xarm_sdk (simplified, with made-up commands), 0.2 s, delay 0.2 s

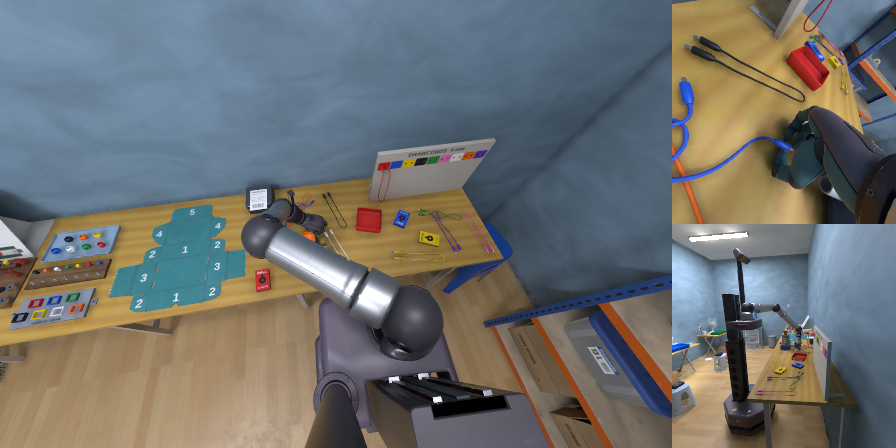R 532 188 -5, 0 0 -100, 0 -100 0, 9, tips 18 30 106, 18 64 107, 7 44 73, -10 41 65, -21 39 59. Base. Camera 10 149 901, 51 -5 -86, -10 -99 0
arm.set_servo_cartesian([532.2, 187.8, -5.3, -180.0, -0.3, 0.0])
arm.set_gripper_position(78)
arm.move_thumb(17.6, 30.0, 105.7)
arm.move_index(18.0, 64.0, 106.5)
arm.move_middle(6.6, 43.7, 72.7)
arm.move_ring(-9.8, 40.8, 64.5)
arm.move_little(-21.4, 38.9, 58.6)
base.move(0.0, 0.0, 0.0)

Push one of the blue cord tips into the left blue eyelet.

arm.set_servo_cartesian([531.7, 187.6, -7.2, -179.9, -0.1, 0.2])
arm.set_gripper_position(0)
arm.move_thumb(18.2, 35.6, 104.9)
arm.move_index(18.2, 58.8, 106.6)
arm.move_middle(6.6, 43.9, 68.0)
arm.move_ring(-9.8, 40.9, 59.8)
arm.move_little(-20.0, 39.3, 55.2)
base.move(0.0, 0.2, 0.0)
